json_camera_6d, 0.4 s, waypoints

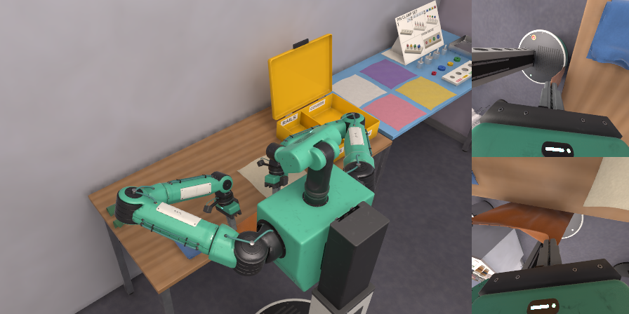R 167 181 1871, 1 95 30, 60 -24 76, 2. L -11 276 1772, 22 87 43, -57 -25 79, 2. Base. Camera 1519, -1 -74 -67
{"right": {"position": [0.167, 0.181, 1.871], "rotation": [-0.801, -0.173, 0.573, 0.599, -0.244, 0.763], "gripper": 0.002}, "left": {"position": [-0.011, 0.276, 1.772], "rotation": [-0.794, 0.421, -0.438, -0.566, -0.246, 0.787], "gripper": 0.002}, "base": [0.000, 0.000, 0.000]}

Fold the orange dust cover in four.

{"right": {"position": [0.163, 0.188, 1.883], "rotation": [-0.800, -0.175, 0.574, 0.600, -0.245, 0.762], "gripper": 0.000}, "left": {"position": [-0.015, 0.283, 1.784], "rotation": [-0.794, 0.421, -0.439, -0.566, -0.248, 0.786], "gripper": 0.000}, "base": [0.000, 0.000, 0.000]}
